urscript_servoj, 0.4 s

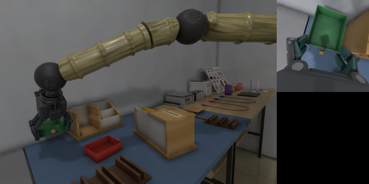R joints 99 -18 33 35 -63 -59 77, 1043 152 91, 44 -23 -87, -46 -89 0, 92. Torso joints 621. Base. Camera 542 537 306, 35 -92 -16, -94 -34 -5
servoj([1.7297, -0.3067, 0.5752, 0.6030, -1.1052, -1.0271, 1.3478])
rq_move(47)
set_torso([0.621])
set_base([0.000, 0.000, 0.0000])

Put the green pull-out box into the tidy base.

servoj([1.8917, -0.2668, 0.5950, 0.7759, -1.0690, -1.0428, 1.3858])
rq_move(64)
set_torso([0.619])
set_base([0.000, 0.000, -0.0001])
